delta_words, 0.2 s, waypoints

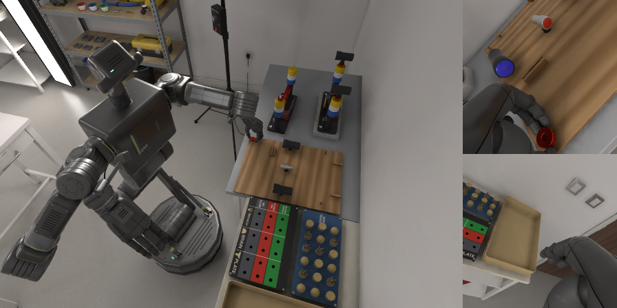R -253 677 276, 0 100 0, 84 0 -54, 96, tips 15 -12 123, 21 106 124, 4 106 125, -13 107 122, -28 104 102. L 67 1103 954, 1 100 -1, -86 1 51, 25, tips 15 -22 125, 24 -64 126, 6 -59 125, -10 -40 66, -22 -39 60. Base. Camera 1126, -4 79 61, 100 5 0

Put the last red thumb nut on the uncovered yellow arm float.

R right 1 away 1 tipaway 0 L left 2 down 1 away 2 ccw 1 close 6t500500500i500511500m500500500r500500499l500500500 B500500500
